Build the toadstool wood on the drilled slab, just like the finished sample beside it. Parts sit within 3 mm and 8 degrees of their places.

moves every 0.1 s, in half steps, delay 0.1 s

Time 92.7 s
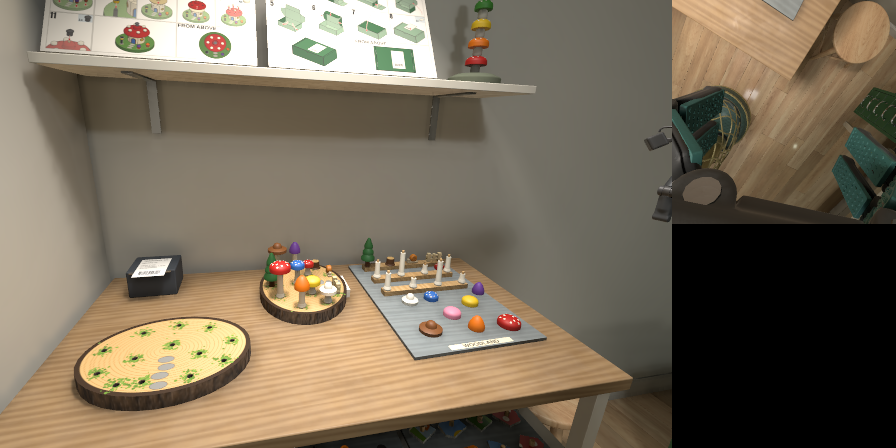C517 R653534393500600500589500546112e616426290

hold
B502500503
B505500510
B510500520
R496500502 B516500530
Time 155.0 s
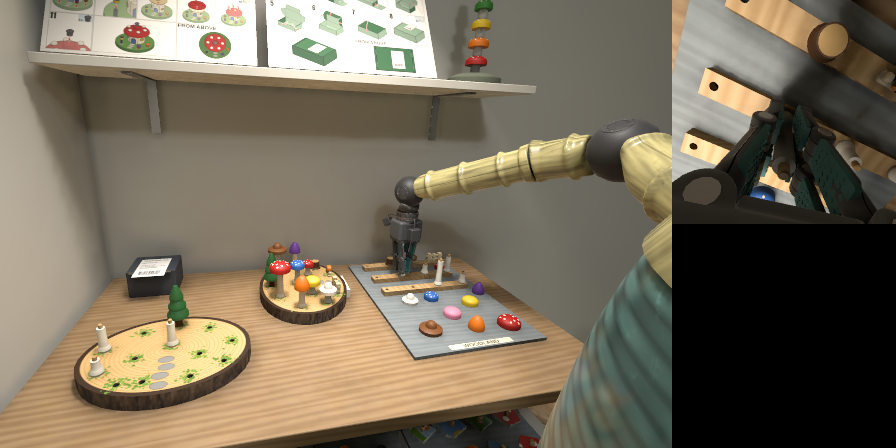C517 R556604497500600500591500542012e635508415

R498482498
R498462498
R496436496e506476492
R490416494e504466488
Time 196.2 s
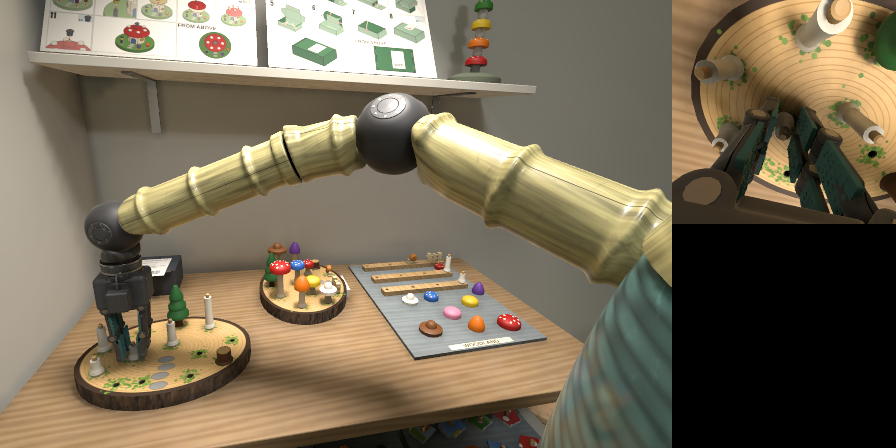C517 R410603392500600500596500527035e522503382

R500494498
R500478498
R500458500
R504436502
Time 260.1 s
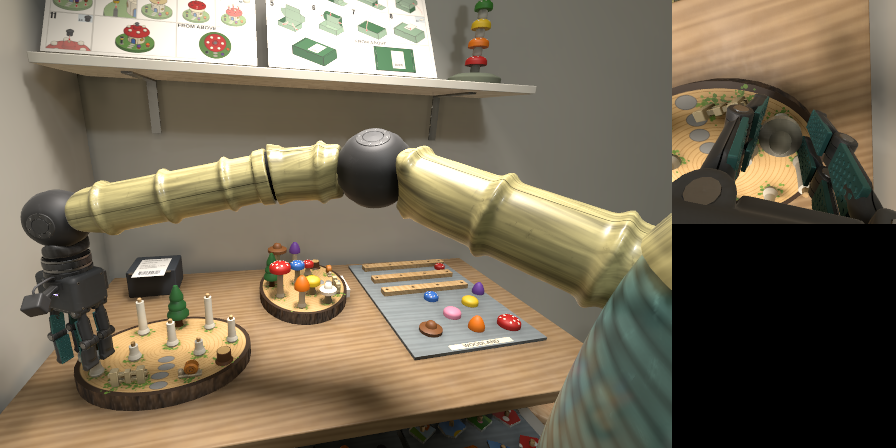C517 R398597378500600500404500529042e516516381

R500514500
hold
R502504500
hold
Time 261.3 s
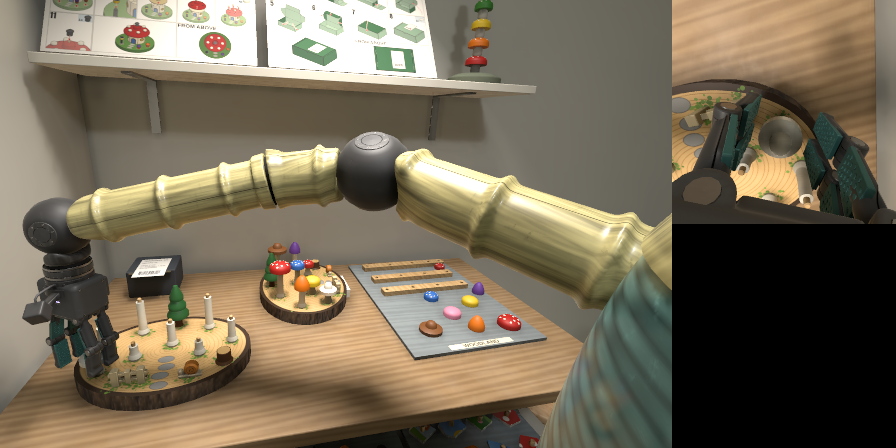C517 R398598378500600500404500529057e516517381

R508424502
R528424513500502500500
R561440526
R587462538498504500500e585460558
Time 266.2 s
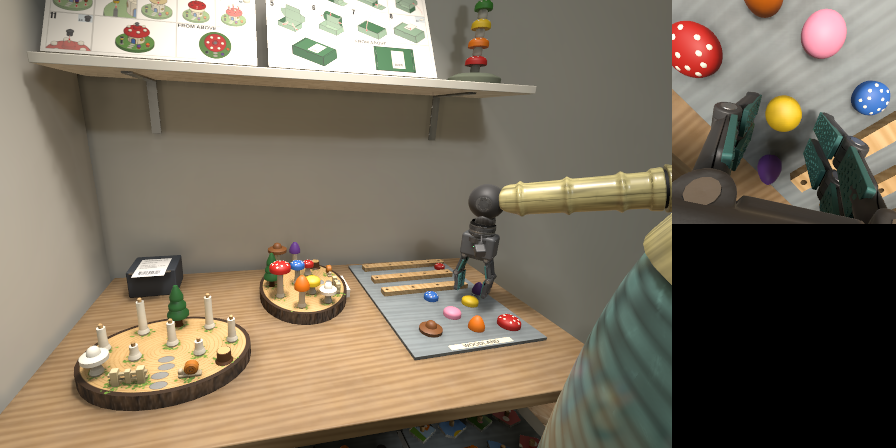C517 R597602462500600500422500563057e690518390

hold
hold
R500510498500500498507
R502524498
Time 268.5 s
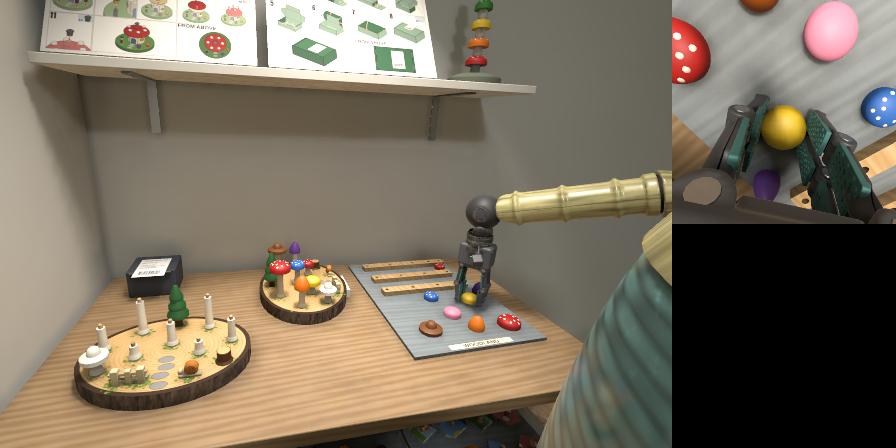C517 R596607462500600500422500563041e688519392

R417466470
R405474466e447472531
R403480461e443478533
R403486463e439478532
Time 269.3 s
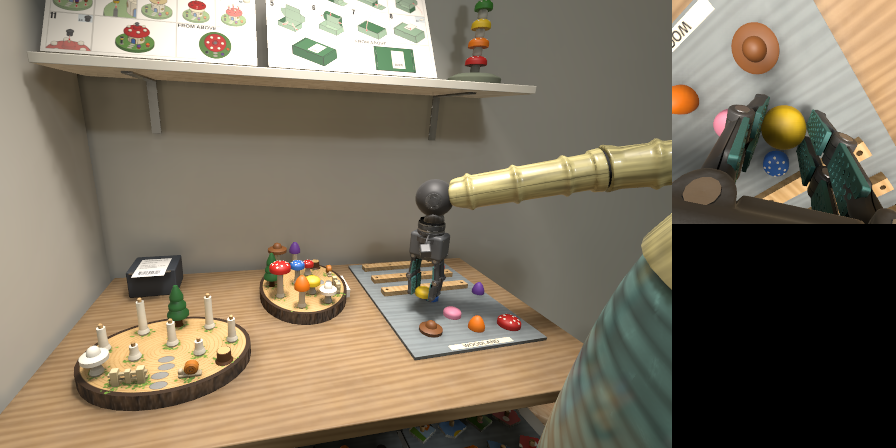C517 R555597446501600500422501563041e661507406

R403490463e423482526
R401488463e421482524
R403488461e417484522
R403488461e418482518
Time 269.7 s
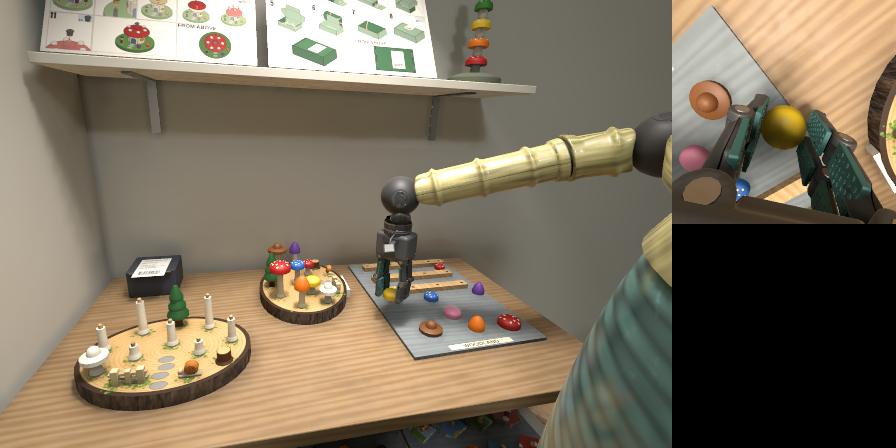C517 R534595438501600500422501563041e643502411

R401490461e416486516
R401490463e414488514
R403488463e414488510
R403486463e412490508
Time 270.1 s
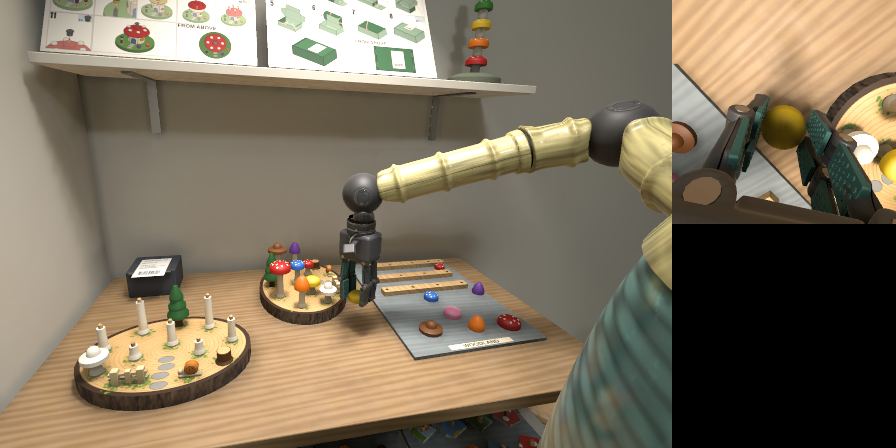C517 R512593430501600500422501563041e623499414

R403488463e410490504
R401490461e410494502
R401490461e410494498
R403490463e410494494
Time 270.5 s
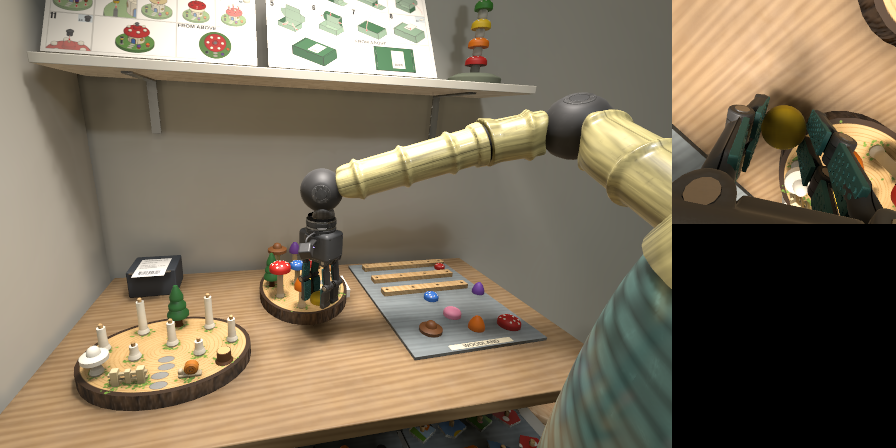C517 R491590422501600500422501563041e602498414

R403488463e410498492
R403488463e410500488
R403490463e410500484
R403490461e410500480
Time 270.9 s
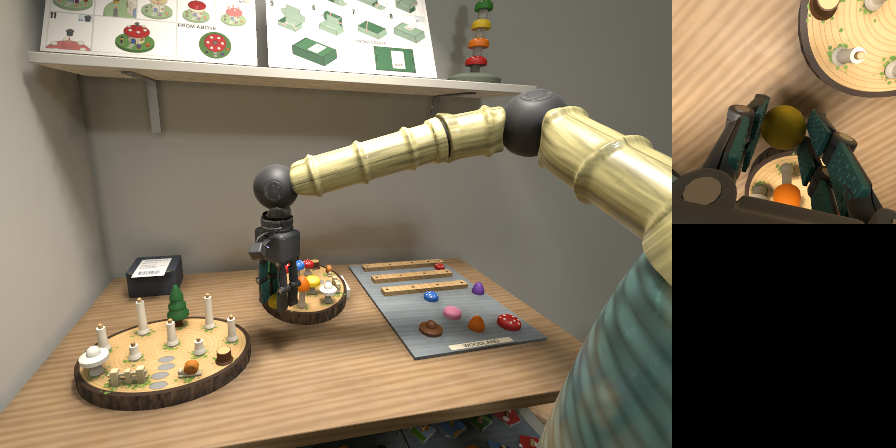C517 R469588414501600500422501563041e582497411

R403488461e411504478
R403490463e411510476
R403490463e411510472
R403488463e411508466
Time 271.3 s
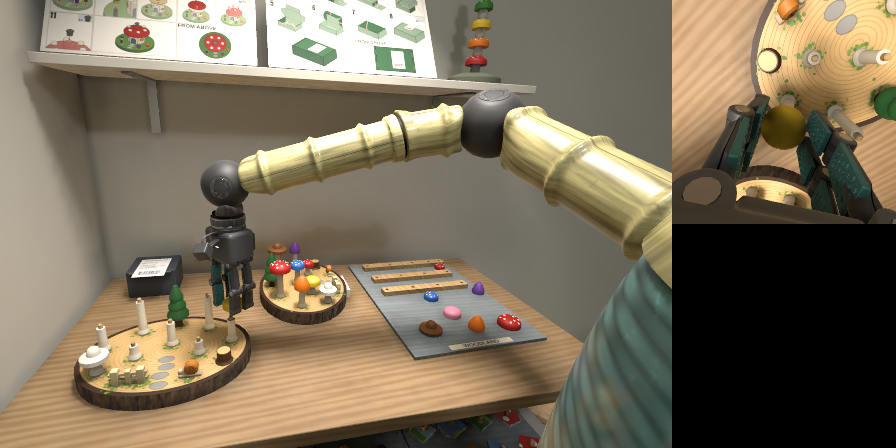C517 R450586407501600500422501563041e566499407

R403490461e411510462
R403494461e411516460
R403502463e413524458
R407510466
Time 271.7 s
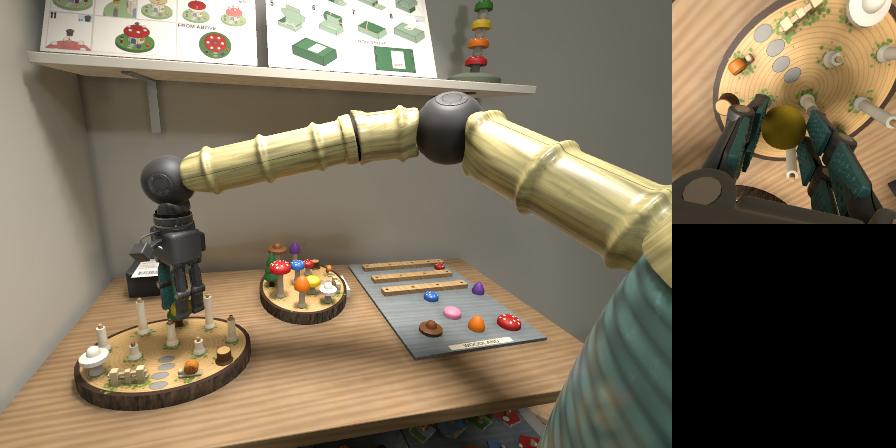C517 R426584397501600500422501563041e541503397

R421526470
R441540476
R466544487
R488536498e490526500
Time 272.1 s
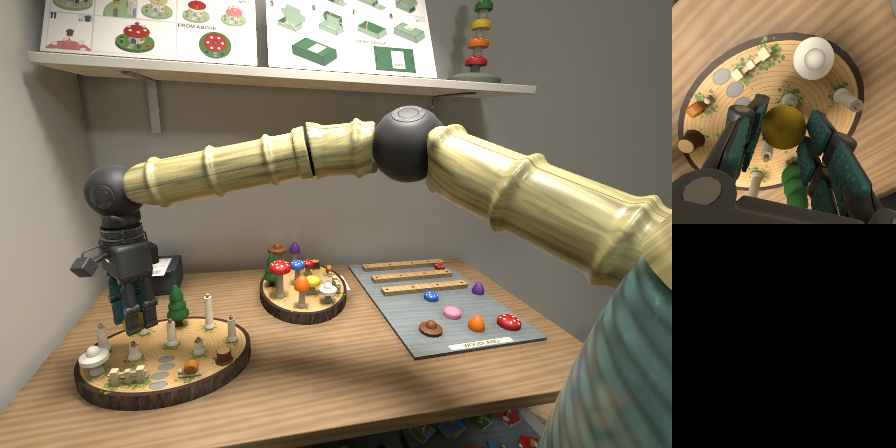C517 R410591391501600500422501563041e527510389

R500520502
hold
hold
R500500498
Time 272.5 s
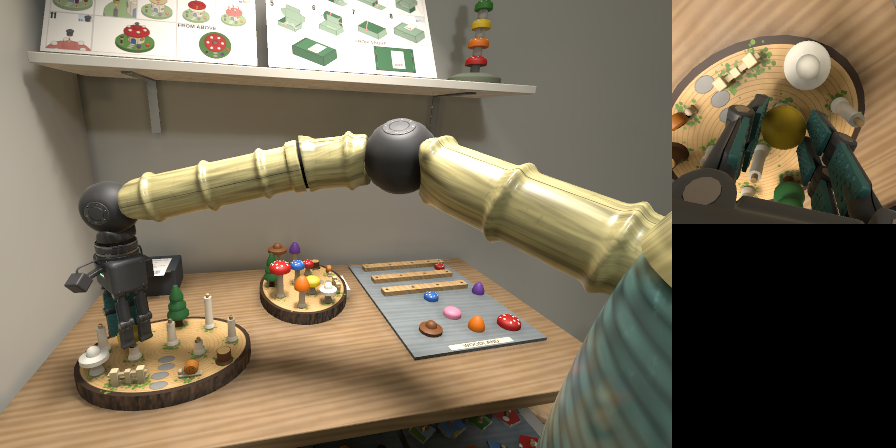C517 R409594391500600500422500563041e527512389

hold
R502500500
R502502500
R502506500
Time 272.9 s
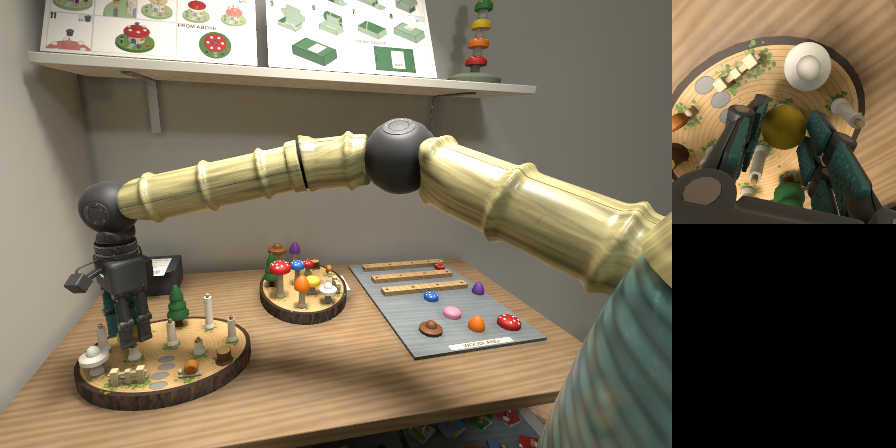C517 R410595391500600500422500563041e527512390

R502510500
R502514500
R500516498
R500516498
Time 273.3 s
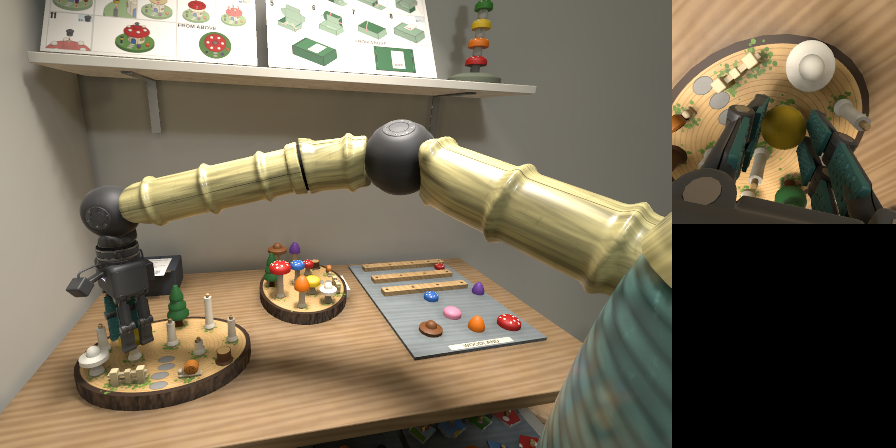C517 R410597391500600500422500563041e527513390

R500512500
hold
hold
R500506500500500500516
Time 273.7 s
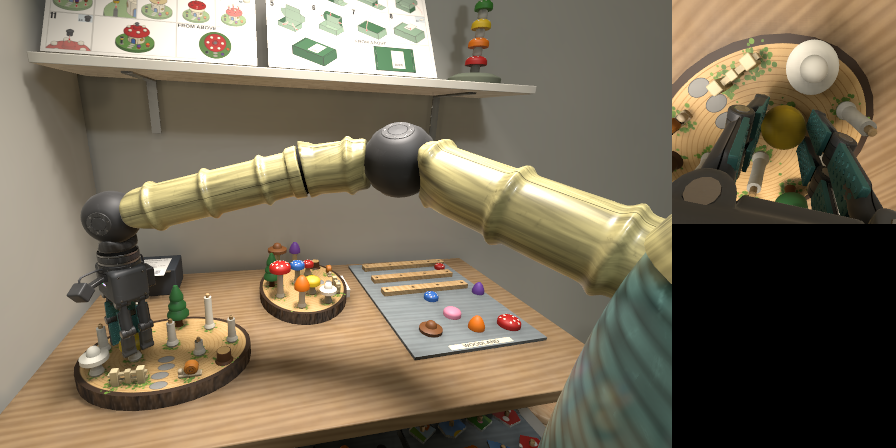C517 R410598391500600500422500563041e527513390

hold
hold
hold
R502486500500502500500
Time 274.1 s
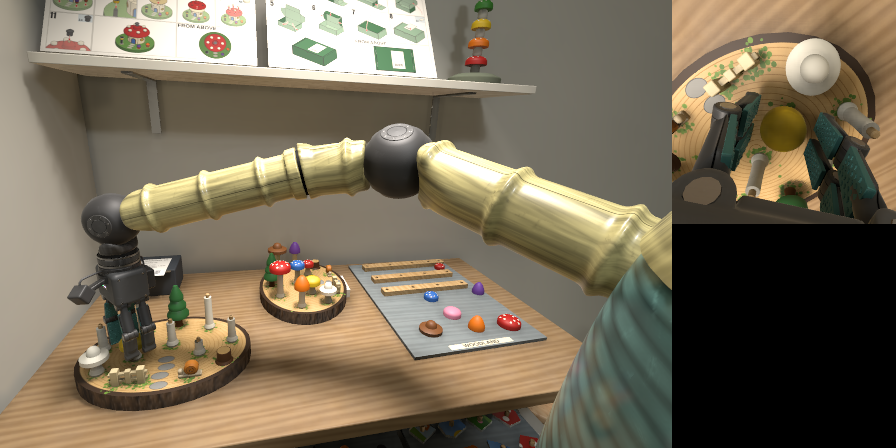C517 R410599391500600500422500563057e527514390

R502466500
R506444504500506500500e512476502
R512424508500510500500
R528416519500514500500
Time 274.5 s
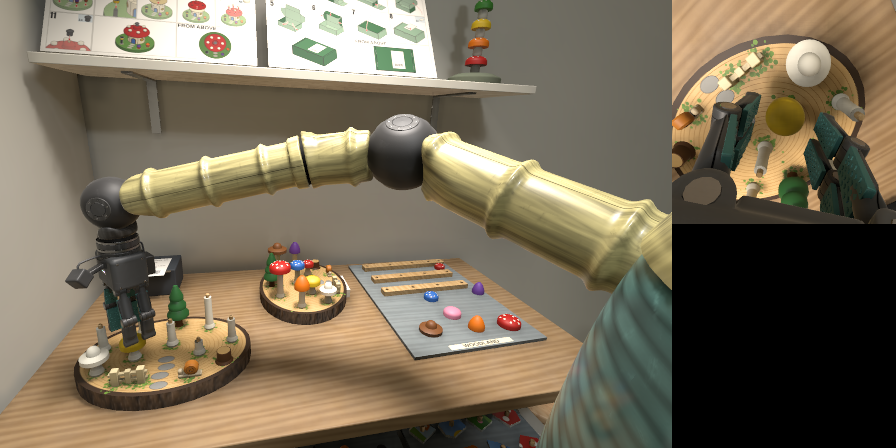C517 R411588392500600500425500566057e529508390

R547420531498518500500
R567438544498522500500e567458532
R581462558500522500500e577466538
R588484562500524500500e583474540
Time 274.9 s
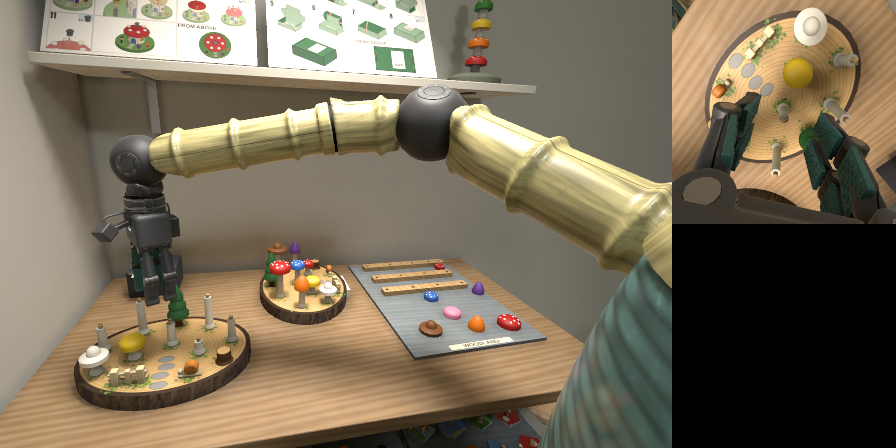C517 R422575400500600500435500576057e539499394

R590498562500526498500e583482538
R590506560498528498500e581486534
R588508560498528500500e579486530
R588508562500528500500e579490528
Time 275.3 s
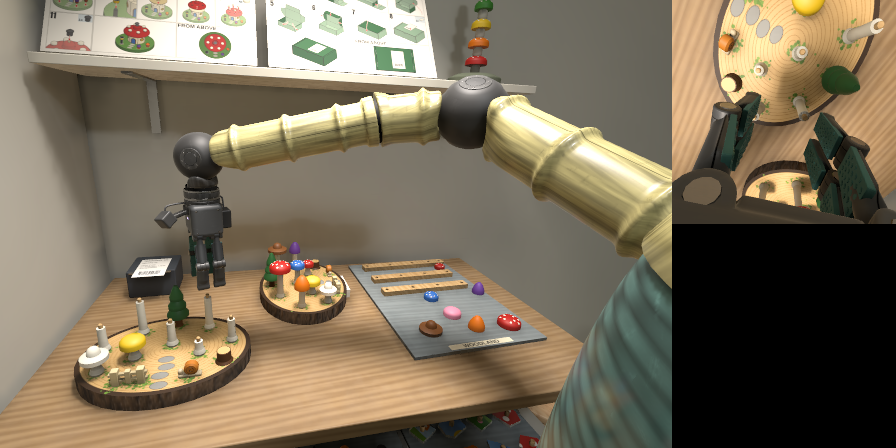C517 R445575415500600500454500589057e562493404

R590508562500530498500e579492524
R590508560500532498500e578490520
R588508560500532498500e576492518
R588508562500532498500e576496516
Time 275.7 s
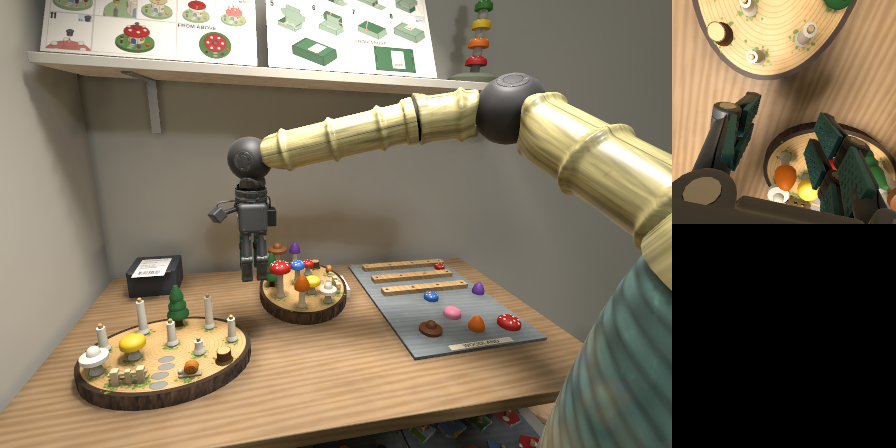C517 R464577429500600500476500597057e580491409

R588508562500534500500e574496512
R588508560500534500500e574496510
R588508560500534498500e572498508
R590508560500534498500e568498506
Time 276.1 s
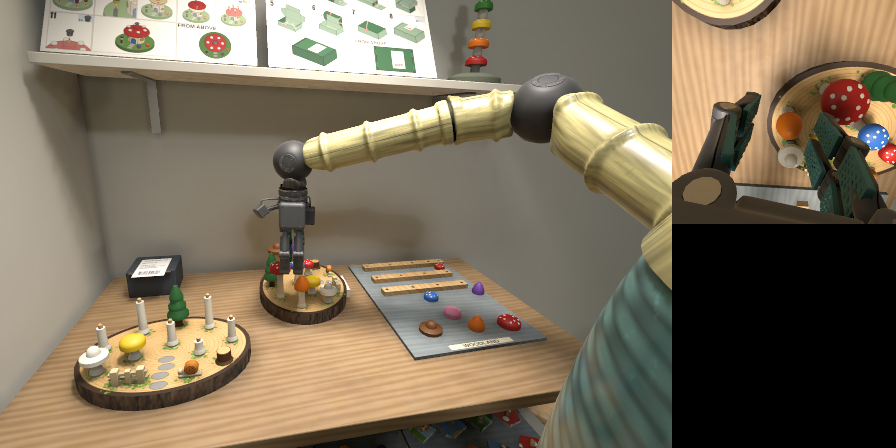C517 R484579442500600500502500600057e596491411

R588508560500536500500e568498504
R588506560500536500500e564500502
R590508560500534498500e562502500
R588508560500534498500e558504499
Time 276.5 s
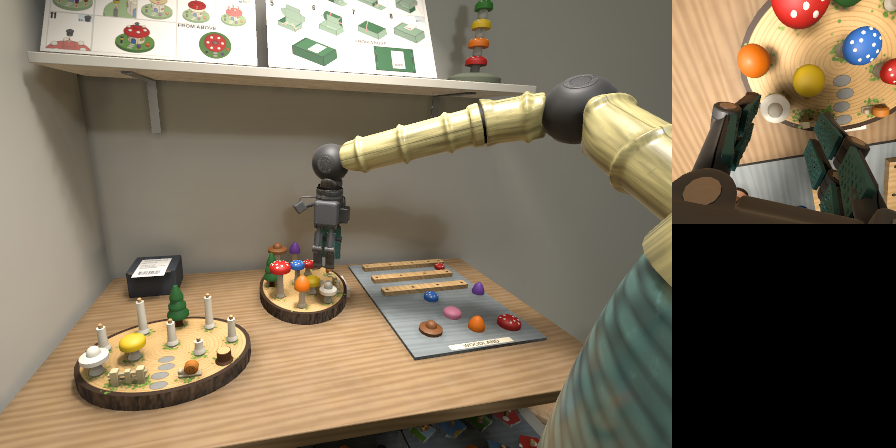C517 R504581456500600500529500596057e611491412

R588508562500536500500e558504499
R588508562500536500500e556506497
R590508562500534498500e552508497
R588508560500532498500e548510497
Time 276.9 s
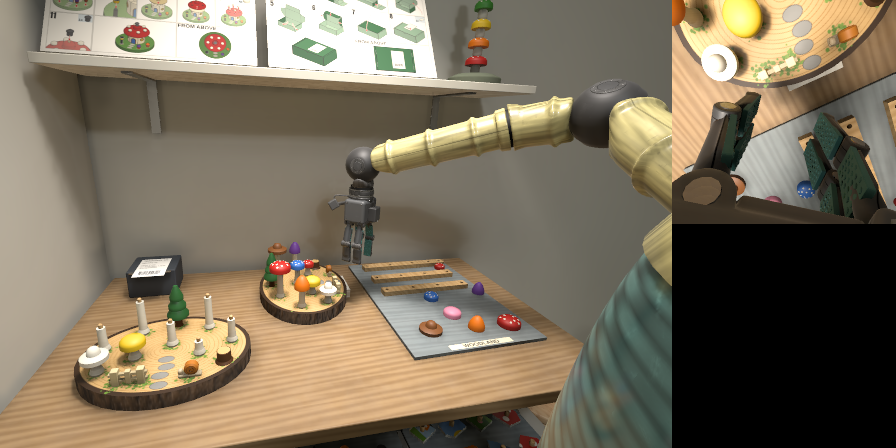C517 R524583470500600499553501584057e624493412

R588508560502532500500e546506495
R588508560502532500500e544508495
R588508560500532498500e542514497
R588508560500532498500e536516499
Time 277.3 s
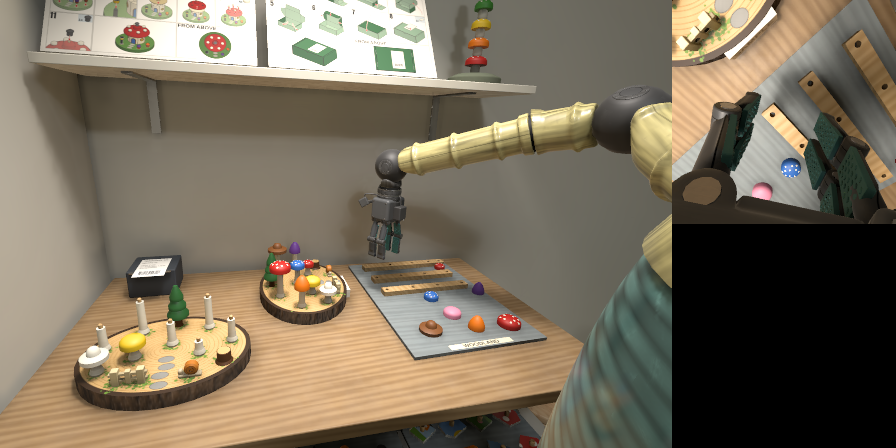C517 R544585483500600500573501569057e634495411

R588510560500530498500e534516497
R588508560500528500500e532516497
R588506560502526500500e528516499
R588508560502526498500e524516499
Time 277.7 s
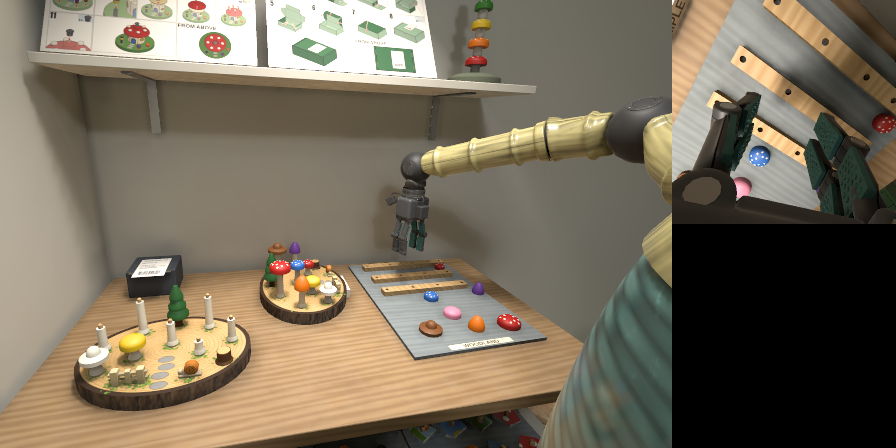C517 R564587497499600499586501551057e641499410

R588510560500526498500e518522502
R586514560500524500500e516524502
R587522558502520500500e512528506
R579532554502518498500e508532506
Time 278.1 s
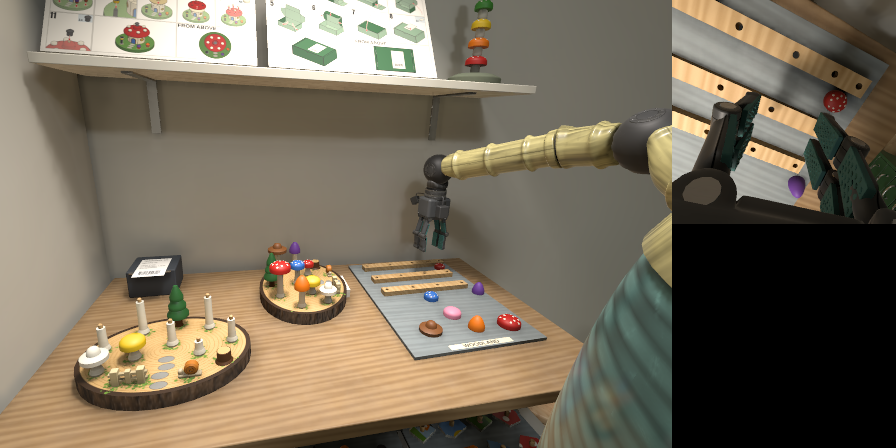C517 R583590511499600499594501535057e644505411

R565546544502516498500
R543550529502512498500
R520544513500508500500
R502528502
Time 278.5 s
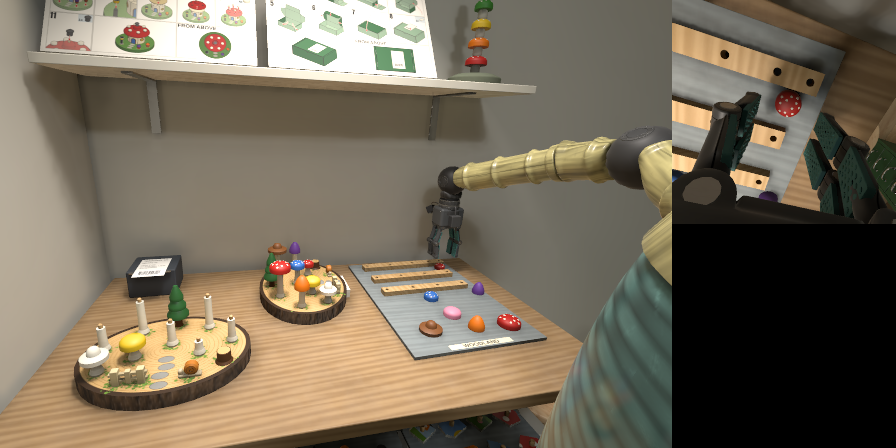C517 R594600518500600499597501526057e644512413

hold
R498500500502500498500
hold
hold
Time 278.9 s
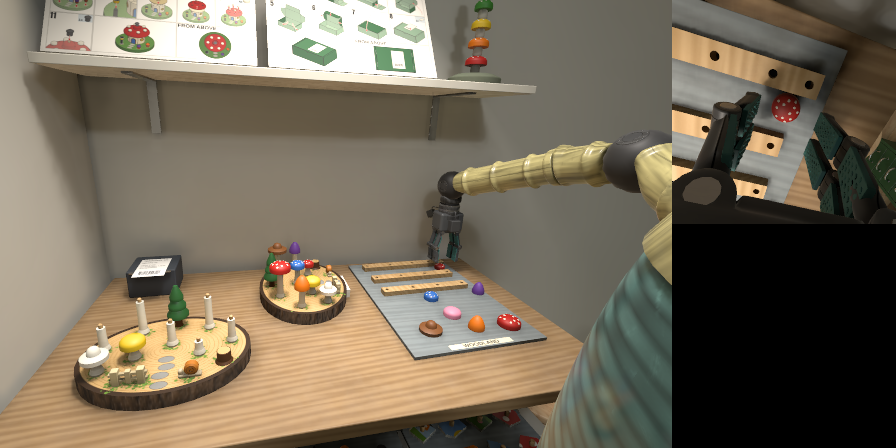C517 R594602518500600500597500525057e644512414

R500510498500502500500
R500522498
R500528500500502500500
R498528500
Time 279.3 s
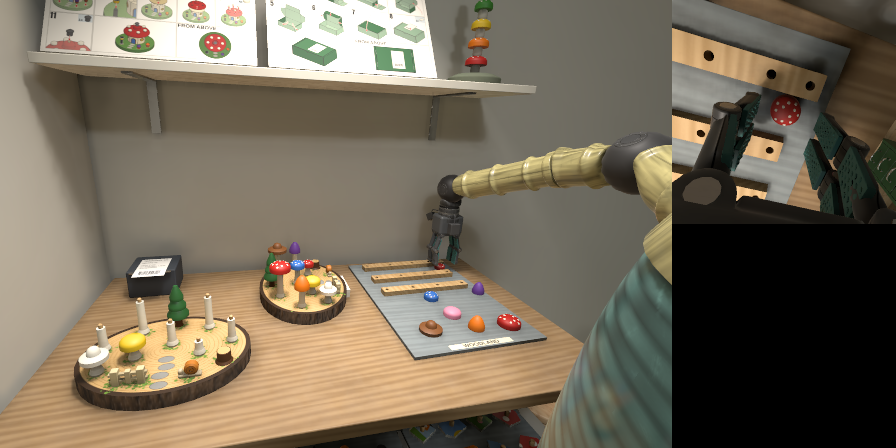C517 R594606518500600500597500524057e643514414

R498524498e504516500
R500516498
R500508500
hold
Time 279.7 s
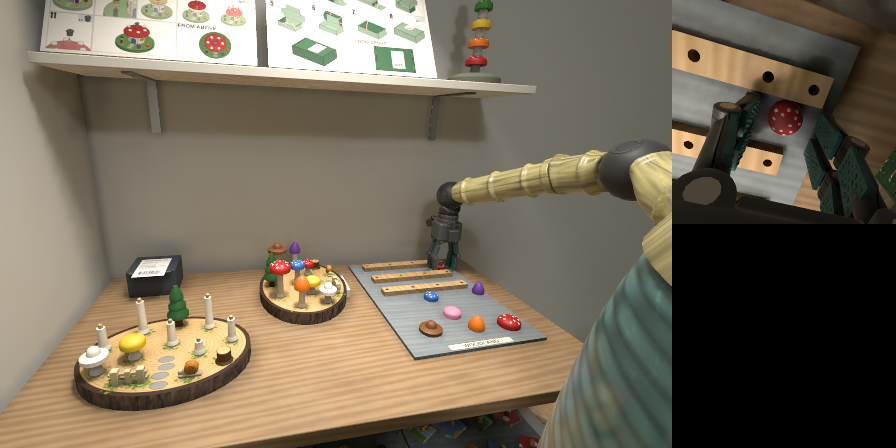C517 R594610518500600500597500524057e643516415

R498498498
hold
hold
hold
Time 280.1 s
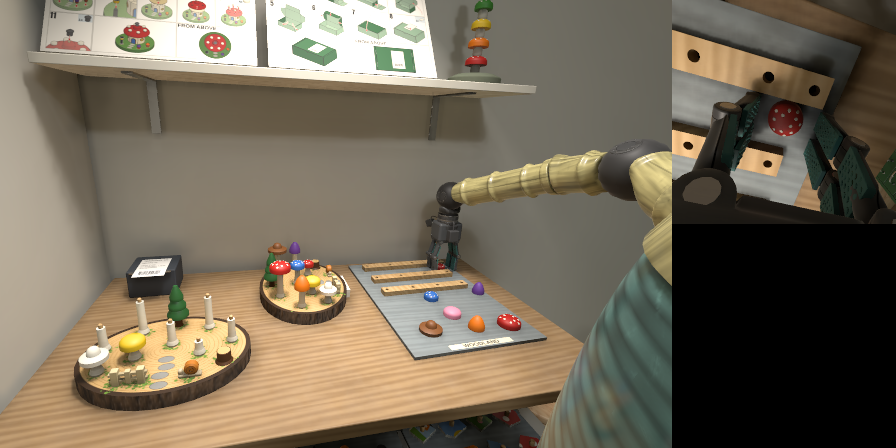C517 R594610518500600500597500524057e643516415

R498498500500500500460
R498498498500500500460
R498498498500500500460
R500500498500500500467
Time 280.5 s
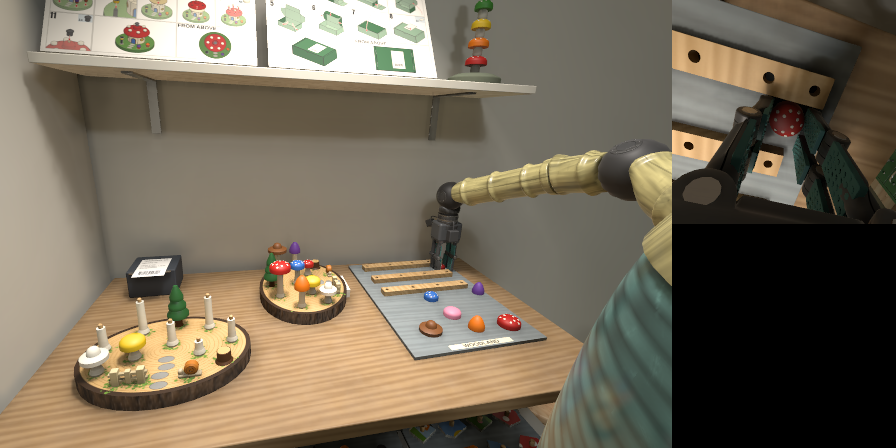C517 R594610518500600500597500524033e643516415

R500500500
hold
R498488498
R498470498
R494446496
R486422490
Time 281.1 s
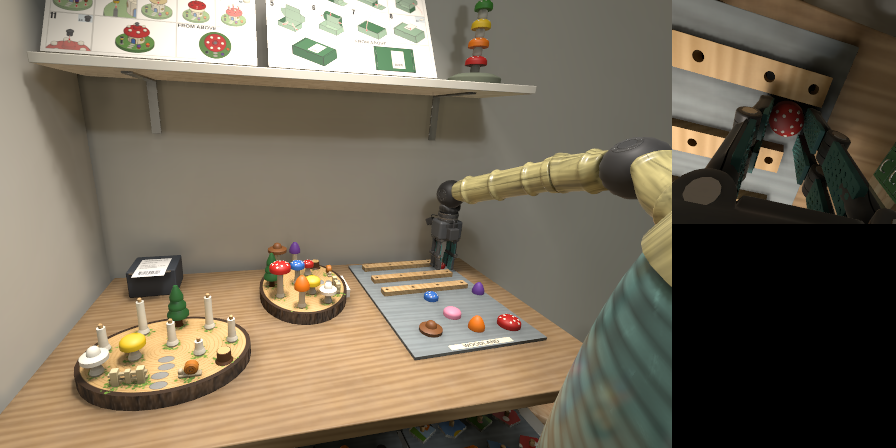C517 R594606518500600500597500524032e644513414

R473412477e510454482
R455414463e510454482
R437430448
R424450440
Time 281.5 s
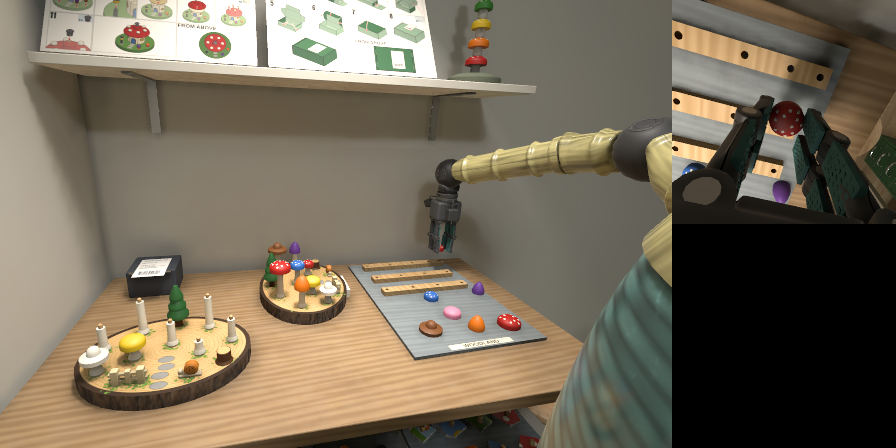C517 R588591513500600500597500524032e646505411

R416470436e490464490
R414484432e490472492
R414494430e484476496
R414496432e478476497
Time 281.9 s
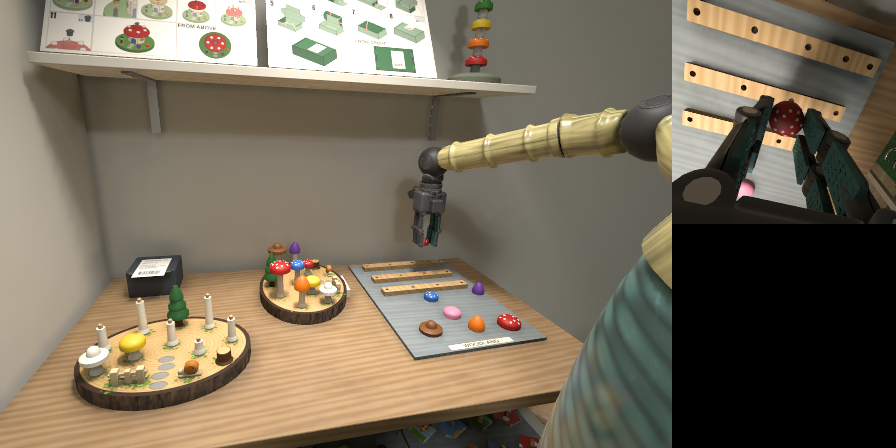C517 R568583497500600500597500524032e643495408

R412496432e474476497
R412496430e470476497
R412496430e466478499
R414494430e462478499
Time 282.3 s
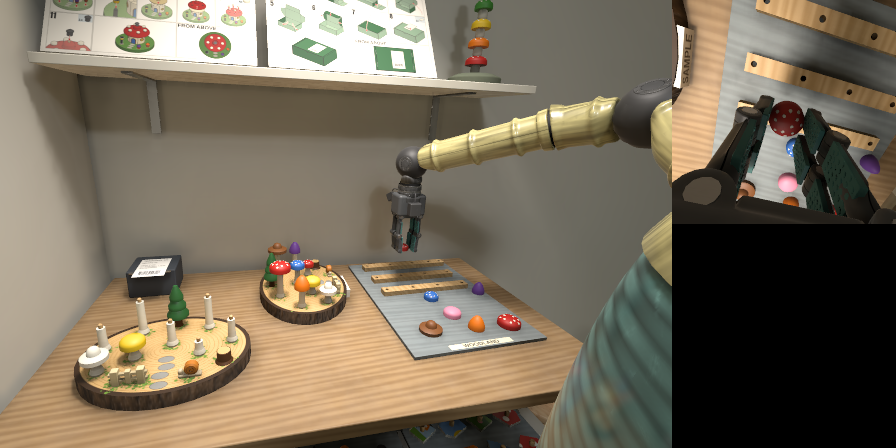C517 R549582482500600500597500524032e636489408

R414494432e458478499
R412496432e454480499
R412496432e450480499
R414496430e448480499
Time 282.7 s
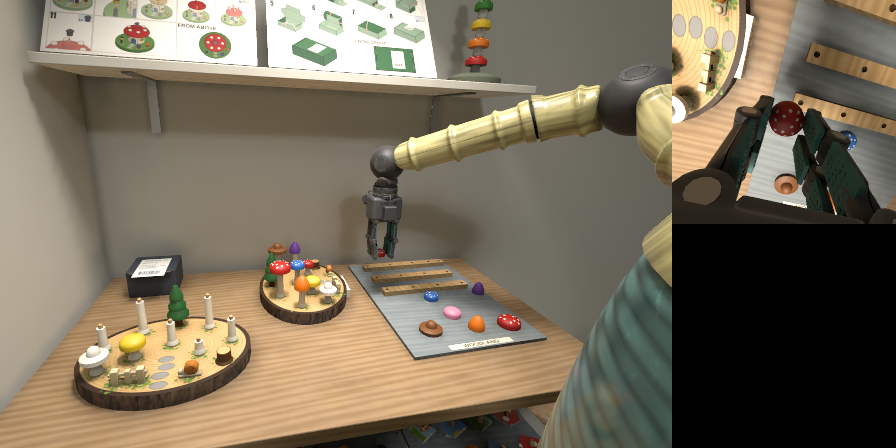C517 R530581467500600500597500524032e625485408

R414494430e446480497
R414494432e442484497
R414496432e440486496
R414498432e436484494
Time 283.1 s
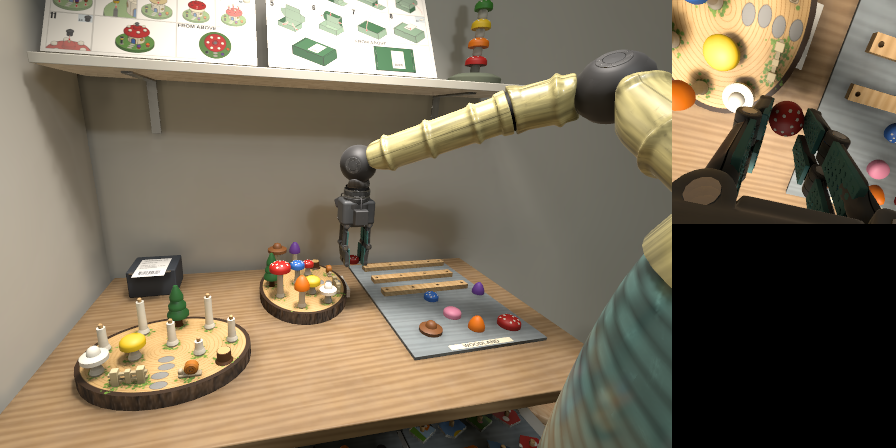C517 R511580452500600500597500524032e612481407

R414496432e434486492
R414496430e432488490
R414496432e430488490
R414496432e428490488
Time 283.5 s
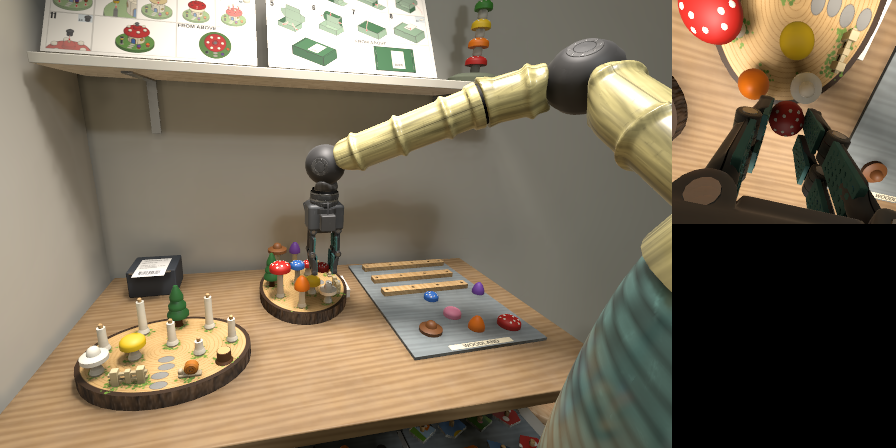C517 R492580437500600500597500524032e597477405

R414496432e428492486
R414496430e426494482
R414494432e426494480
R414496432e424498480
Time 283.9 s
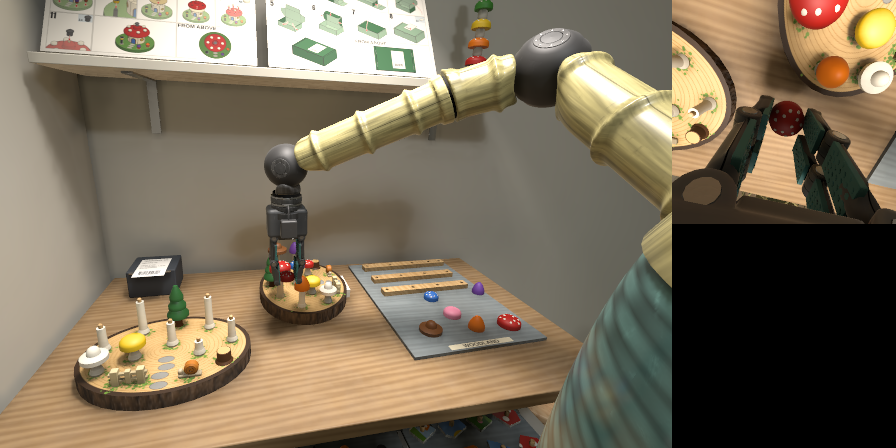C517 R473579421501600500597499524032e580476401

R414498430e423500478
R416502432e423502474
R416508432e423508474
R416520432e421516474
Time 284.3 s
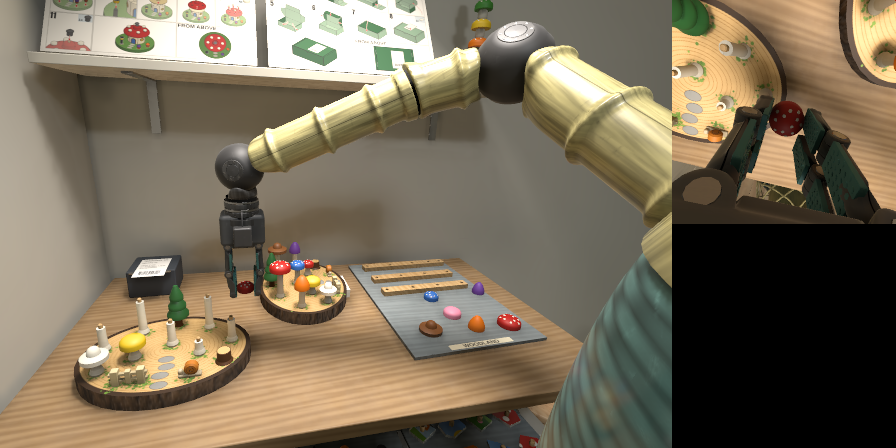C517 R454579406501600500597499524032e562476395

R427538442e427524478
R445556457e438530486
R467558473e458530495
R486550490e478524501
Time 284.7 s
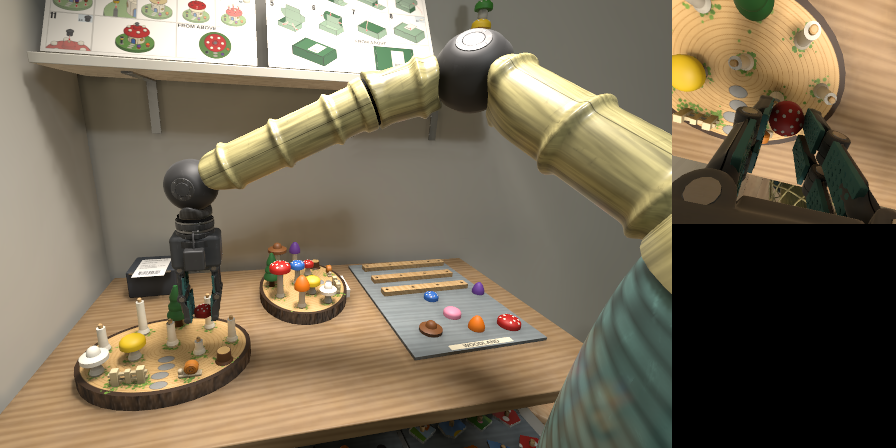C517 R440589395501600500597499524032e548483391

R498532498e492516504
Re500506504
hold
R500498500
